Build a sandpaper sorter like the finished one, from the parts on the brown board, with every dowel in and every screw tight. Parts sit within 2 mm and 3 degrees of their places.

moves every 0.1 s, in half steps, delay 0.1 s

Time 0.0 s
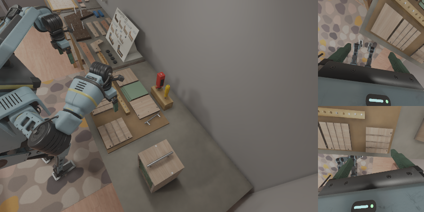C553 R454673381500600500574500433110e422637314 L378669459500600500575500433110e313632498

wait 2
R501500498
R501502496500502500500
R501504493502504501500
R500506490503506500500e496508489
R500506487503508500500e494510485
R501508486502510501500e496512486
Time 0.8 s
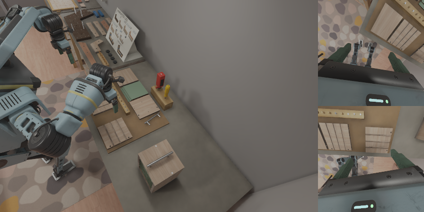C553 R454674380500600501572501431110e421639312 L378669459500600500575500433110e313632498

R501510486503510503500e497516485
R500514484504510501500e497522482
R500514484504510501500e497524482
R499516486505512504500e498526483
R497518487505512504500e498528483
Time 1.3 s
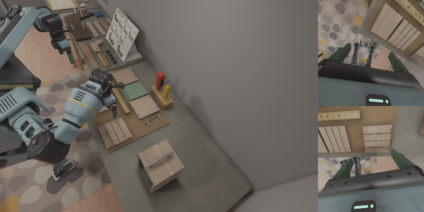C553 R454677376499600505566504425110e420644307 L378669459500600500575500433110e313632498

R496522492505512504500e500530484
R495524493505512504500e502532488
R494524498505510504500e502534488
R493524502507510503500e503540490
R491526508507510503500e507540495
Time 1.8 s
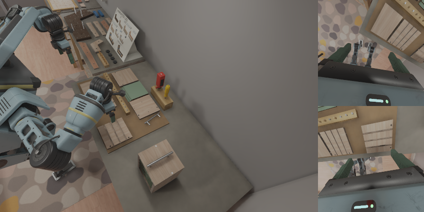C553 R453684374496599511556511418110e420655303 L378669459500600500575500433110e313632498

R489526514505508504500e512540502
R488524518505506504500e513538506
R488522524505506504500e517538511
R485520529505504504500e519534515
R484518533503502503500e519532515
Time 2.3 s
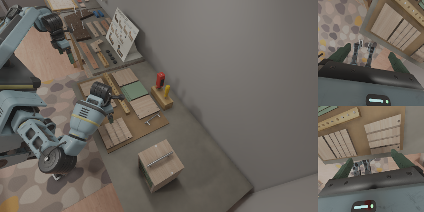C553 R450690378494599516550517415110e423663304 L378669459500600500575500433110e313632498

R484514536504502501500e521526519
R481510539e521524525
R480506540501500498500e521522528
R479504542501500496500e522514530 Le497496500
R479502542501498496500e520506529 Le498500499
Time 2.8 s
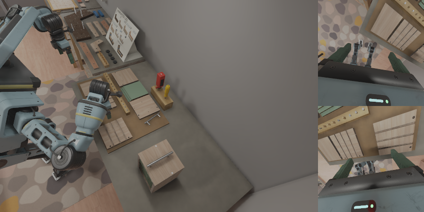C553 R445693388493598518548519415110e429671310 L378669459500600500575500433110e313632498

R479496542501498493500e524502534
R478492544501498493500e525498536
R479492539499498492500e519492534 Le500500500
R481492533499498492500e519488531
R482490529499498492500e516486528
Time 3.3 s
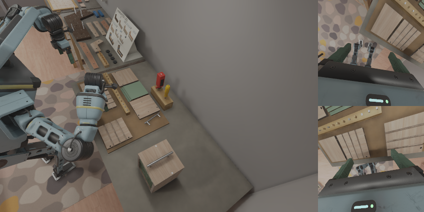C553 R440693399499598518551516415110e434671319 L378669459500600500575500433110e313632498

R483490527498498490500e513482528 Le501498498
R484490526499500489500e509480528
R487488523499500489500e508480525
R488488518498500490500e507478523
R487490516498500490500e505476519
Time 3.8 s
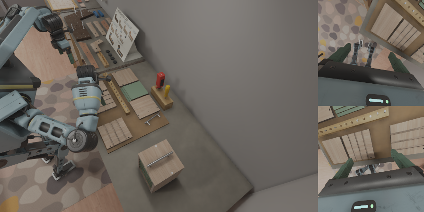C553 R435690406509598517553509416110e438666327 L378669459500600500575500433110e313631498

R490490512499500489500e503480518
R493490512499500489500e503482518
R494492508499500492500e501484514
R495492506498500493500e501482508
R496494505499502494500e499484507
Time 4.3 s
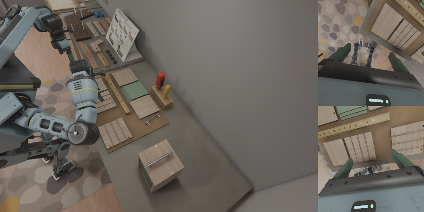C553 R433687410518597515553503415110e439661331 L378669459500600500575500433110e313631498

R496496505499502494500e501490506
R497496503e499490507
hold
hold
hold
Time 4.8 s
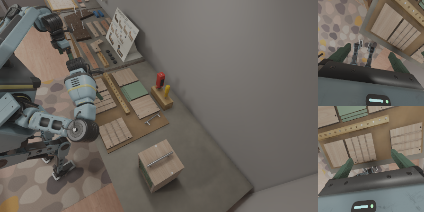C553 R432686411522597514553500415110e439658333 L378669459500600500575500433110e313631498

R482478503500484500460
R462454505500470500460
R453444503500464500460
R456448503500466500460
R475468503500480500462
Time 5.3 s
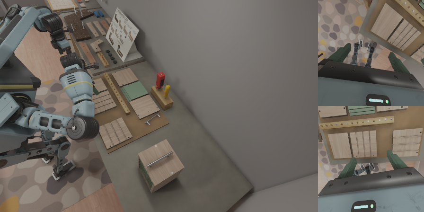C553 R425678412519597517567500426082e439654335 L378669459500600500575500433110e313631498

hold
R500500500
R500500500500500500500
R500500500
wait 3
B501497499
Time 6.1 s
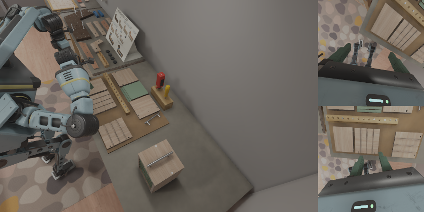C553 R422674412518597519573500432044e439653336 L378669459500600500575500433110e313631498

B502494498
B503491497
B504489496
B504486495
B505483494
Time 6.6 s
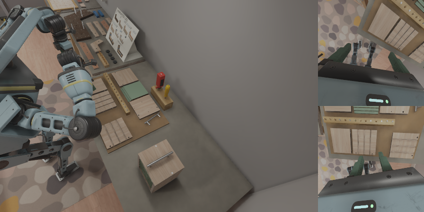C553 R426674409518597519573500431044e442653334 L383669457500600500574500433110e317631497

B506480493
B507477492
B508475492
B509473491
B509471490
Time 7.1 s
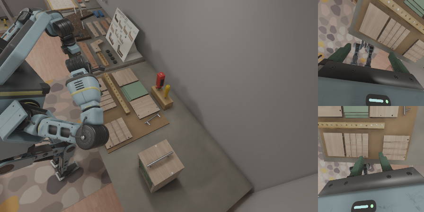C553 R440674399519597518570500429044e453653323 L398669448500600500572500430110e335631490

B510469489
B510468488
B511466488
B511464488
B512462487
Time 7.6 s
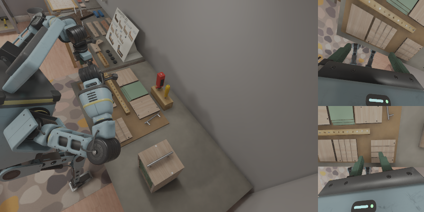C553 R456674386519597518568500426044e465653311 L415669437500600500569500428110e352631482

B512462487
B512461486
B512461486
B512460486
B512460487
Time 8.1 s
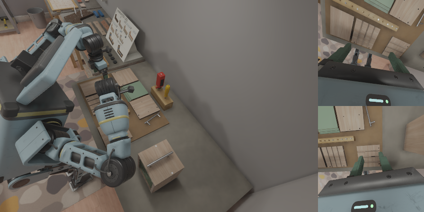C553 R478674367520597517563500423044e484653290 L440669420500600500565500424110e382631467

B513461487
B513461486
B512461486
B512462487
B511463487
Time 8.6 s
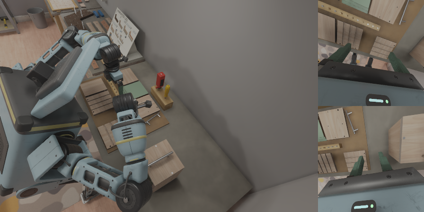C553 R495674350521597516560500420044e496653275 L460669405500600500561500421110e401631456

B511464488
B511465488
B510467489
B510469489
B509472490
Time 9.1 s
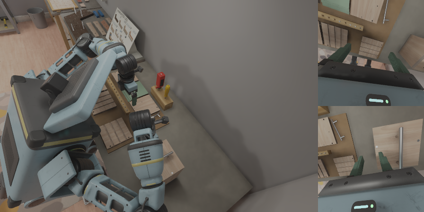C553 R513674331522597515556500417044e511653254 L481669388500600500557500418110e427631441

B508474491
R499500502 B508475491
B507477492
B506480493
B506483494
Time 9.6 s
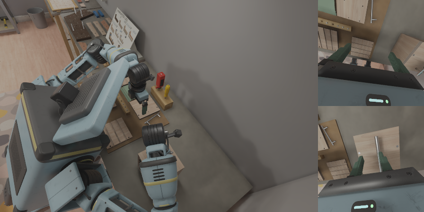C553 R523674319522597514553500415044e519653242 L493669376500600500554500416110e441631431

B505486495
B504489496
B503492497
B502494498
hold
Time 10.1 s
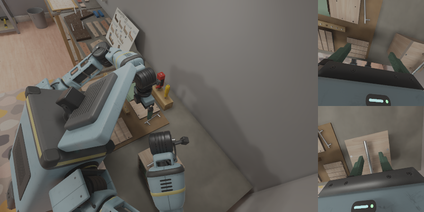C553 R528674314522597514552500414044e523653237 L498669372500600500553500415110e446631427

hold
hold
hold
hold
R494520498
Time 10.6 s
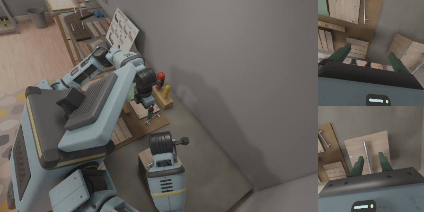C553 R528674314522597514552500414044e523653236 L499669371500600500553500415110e447631427

R487536497
R490526497
R496508499
hold
hold
hold
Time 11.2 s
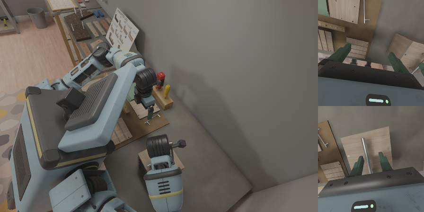C553 R526679313522597514552500414044e523655235 L499669371500600500553500415110e447631427

R488488506501502498500
R480478509503504497500
R484482507501504496500
hold
hold
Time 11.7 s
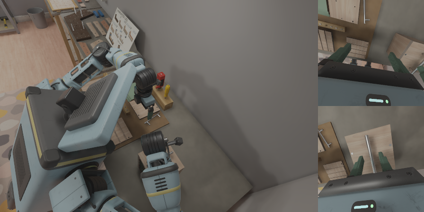C553 R523675315525596514550499413044e523652237 L499669371500600500553500415110e447631427

hold
hold
hold
R505518504
R509536505
R511542506503500500500
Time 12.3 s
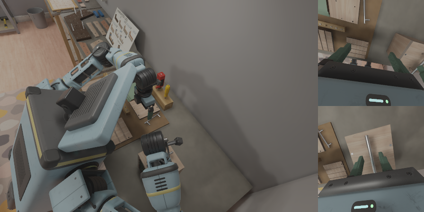C553 R523677315525596514550500413044e524653237 L499669371500600500553500415110e447631427

R511538506
R505524504
hold
hold
R500498500500500500460
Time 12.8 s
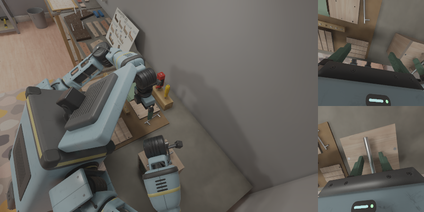C553 R525685316525596515550501413044e524657236 L499669371500600500553500415110e447631427

R500500500500500500460
R500500500500500500460
hold
hold
hold
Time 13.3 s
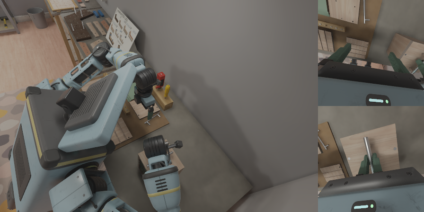C553 R525685316525596515550501413012e524657236 L499669371500600500553500415110e447631427

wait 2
R501492498
R501484498
R500476500
R505472504
R527478511
R550478520e507492513
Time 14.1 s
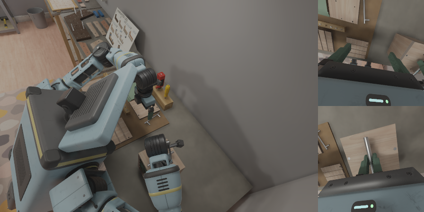C553 R526682316524596514550501413012e524656237 L499669371500600500553500415110e447631427

R565484524e511494522
R567486526e512498523
R564492526e512498523
R564490526e512498523
R565490527e513496528
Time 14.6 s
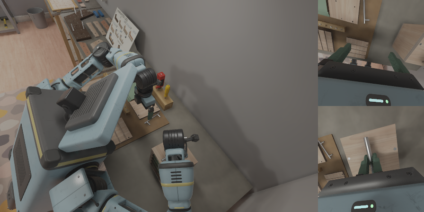C553 R543681322525596515550500413012e527655242 L499669371500600500553500415110e447631427

R567490526e513498528
R567490526e512494530
R564490526
R564490526
R564488526
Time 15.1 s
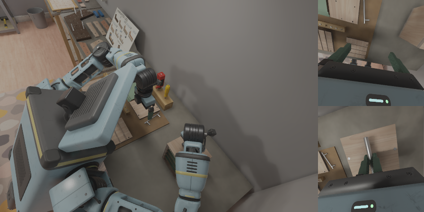C553 R562681329525596514550500413012e531655251 L499669371500600500553500415110e447631427

R565488527
R564488526
R564488526e508490545
R564488526e507490549
R565488527501502498500e504492552
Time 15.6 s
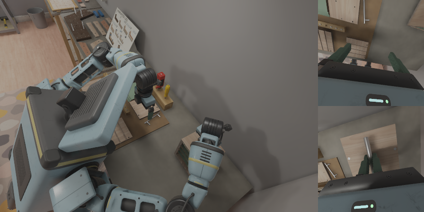C553 R580681336524596514550500413012e534654263 L499669371500600500553500415110e447631427

R565488527e503490559
R565488527e501488565
R560488525e499490568
R536496516e497496542
R509504505501500498500
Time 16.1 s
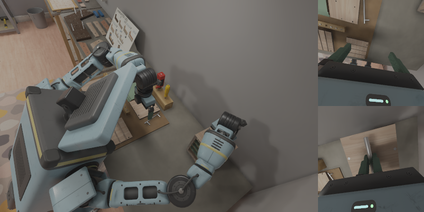C553 R598681342524596514549500413012e535652280 L499669371500600500553500415110e447631427

R496504499
R496500499
R497498500
R496498502
hold
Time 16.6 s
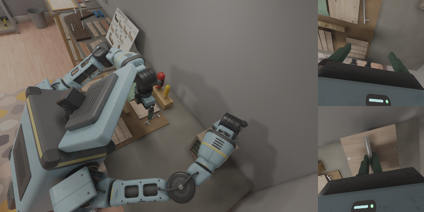C553 R600685343525596514549500413012e536654281 L499669371500600500553500415110e447631427

hold
hold
R500502500502500501532
R498498499
R494480495
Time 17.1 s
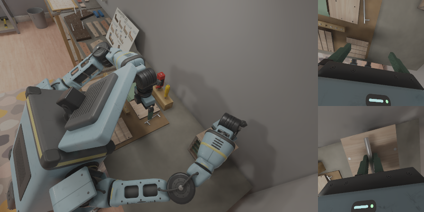C553 R600685343525596515549501413023e536654280 L499669371500600500553500415110e447631427

R491462492
R488454493
R489454494
R494472495
hold
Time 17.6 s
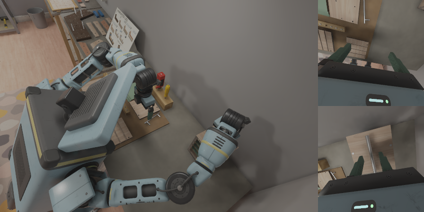C553 R597674341525596515549501413044e535650280 L499669371500600500553500415110e447631427

hold
hold
R500476500
R500456500
R499464502
hold
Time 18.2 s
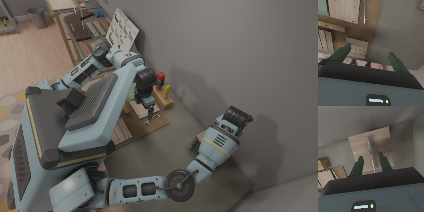C553 R597668341525596515549501413044e534647283 L499669371500600500553500415110e447631427

hold
hold
B499501501
B493505504
B481511511
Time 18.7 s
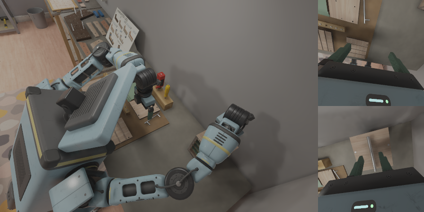C553 R597668342524596515549501413044e532647284 L498669372500600500553500415110e445631427

B468518518
B458524524
B452528528
B451528529
B454526527
